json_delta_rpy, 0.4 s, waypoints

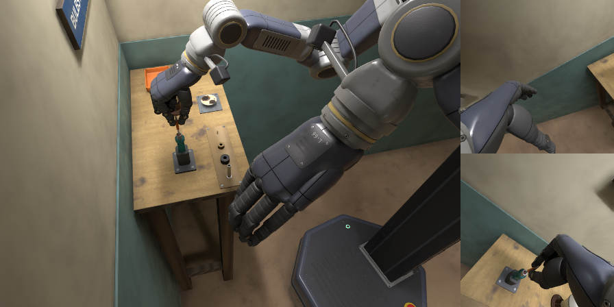R 548 -374 154, 5 1 -100, 98 -21 5, 0, tips 15 32 125, 17 51 125, 6 43 73, -10 40 65, -22 39 59. L 492 -50 274, 0 0 -100, -100 0 0, 96, tips 15 12 123, 21 -106 124, 4 -106 125, -13 -107 122, -28 -104 102. Base. Camera 628 101 619, -26 -57 -78, -91 42 0

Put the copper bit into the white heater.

{"right": {"position": {"x": -0.1, "y": 0.5, "z": 25.9}, "rotation": {"roll": -0.1, "pitch": 1.7, "yaw": 0.4}, "grip": 0.14, "thumb": {"thumb_x": -0.1, "thumb_y": -8.1, "thumb_z": -0.6}, "index": {"index_x": -1.9, "index_y": 16.4, "index_z": 0.9}, "middle": {"middle_x": 0.0, "middle_y": 0.0, "middle_z": -0.1}, "ring": {"ring_x": 0.0, "ring_y": 0.1, "ring_z": -0.2}, "little": {"little_x": 0.2, "little_y": 0.0, "little_z": 0.0}}, "left": {"position": {"x": -0.1, "y": -0.1, "z": 0.0}}, "base": {"forward": 0.1, "left": 0.1, "turn_left": 0.0}}
